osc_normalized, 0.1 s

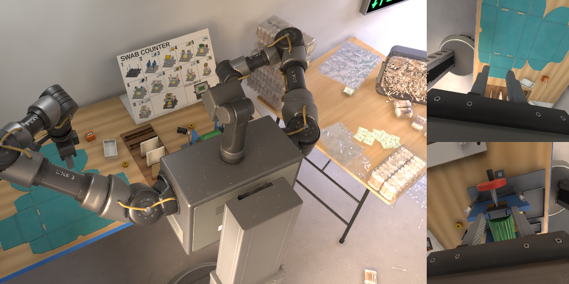R 448 -240 115, 0 0 -100, -100 -1 0, 50. L 410 370 311, 0 0 -100, 100 -3 0, 32. Base. Camera -602 486 1557, 54 -35 -77, -49 -87 5

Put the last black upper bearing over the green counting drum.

[0.037, 0.032, 0.062, 0.000, 0.000, 0.042, -0.13, 0.000, 0.000, 0.000, 0.000, 0.000, 0.000, 0.41, 0.000, 0.000, 0.000]
